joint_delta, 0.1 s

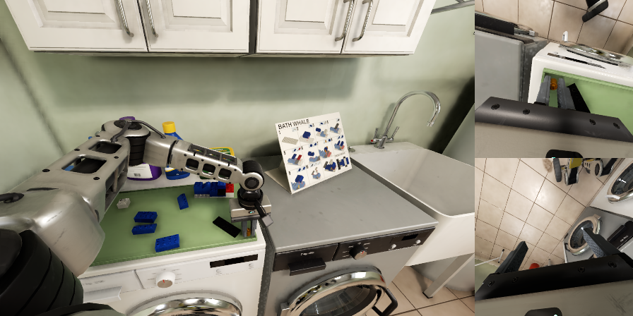R joints -10 107 31 134 -64 92 -129, 279 -292 1087, 0 0 -100, 0 100 0, 110. L joints 92 52 -111 105 86 -70 99, 425 237 877, 0 -1 -100, -71 70 0, 15. Torso joints 431. Base. Head 36 29. Camera 114 53 1332, 71 52 -48, 59 -81 0

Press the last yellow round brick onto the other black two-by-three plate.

L500500500500500500500486 B500500500 E500500
